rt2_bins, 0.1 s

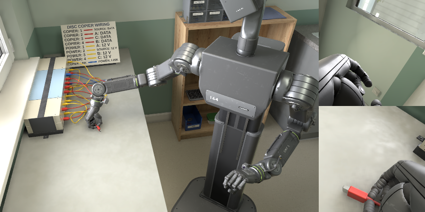R 238 -616 801, 0 38 -92, 89 -42 -18, 0, tips 15 30 90, 16 44 92, 5 36 62, -9 34 55, -18 33 49. L 337 105 934, 83 -27 -49, -37 40 -84, 13, tips 14 -21 90, 14 -57 92, 5 -36 62, -8 -34 56, -18 -33 50. Base. Camera 975 225 1783, -67 -42 -62, -54 84 1

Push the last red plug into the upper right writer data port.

0 129 128 129 124 117 128 255 128 129 127 128 127 127 128 128 128 128 128 127 128 128 128 128 128 128 128 128 128 214 128 128 128 128 128 128 128 128 128 128 128 128 128 128 128 128 128 128
